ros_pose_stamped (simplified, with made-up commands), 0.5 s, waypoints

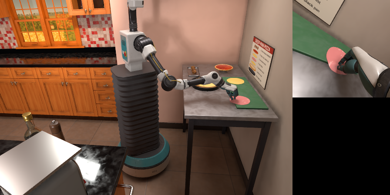R 507 -607 25, 23 -18 -96, 71 -64 29, 0, tips 14 40 126, 16 56 127, 6 43 74, -10 40 66, -21 39 59. Base. Camera -556 -1580 740, 33 83 -46, 92 -39 -5
pose: {position: {x: 0.5066, y: -0.6073, z: 0.0250}, orientation: {x: 0.902, y: 0.406, z: 0.068, w: 0.131}}
gripper: {position: 0.0000}
thumb: {thumb_x: 0.0144, thumb_y: 0.0398, thumb_z: 0.1257}
index: {index_x: 0.0159, index_y: 0.0561, index_z: 0.1267}
middle: {middle_x: 0.0061, middle_y: 0.0433, middle_z: 0.0738}
ring: {ring_x: -0.0097, ring_y: 0.0405, ring_z: 0.0656}
little: {little_x: -0.0213, little_y: 0.0391, little_z: 0.0595}
base: {forward: 0.0000, left: 0.0000, turn_left: 0.000}

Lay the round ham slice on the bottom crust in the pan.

pose: {position: {x: 0.5112, y: -0.6123, z: 0.0620}, orientation: {x: 0.902, y: 0.405, z: 0.067, w: 0.130}}
thumb: {thumb_x: 0.0174, thumb_y: 0.0648, thumb_z: 0.1147}
index: {index_x: 0.0209, index_y: 0.0301, index_z: 0.1156}
middle: {middle_x: 0.0061, middle_y: 0.0434, middle_z: 0.0686}
ring: {ring_x: -0.0097, ring_y: 0.0405, ring_z: 0.0603}
little: {little_x: -0.0203, little_y: 0.0401, little_z: 0.0543}
base: {forward: 0.0000, left: -0.0001, turn_left: 0.000}
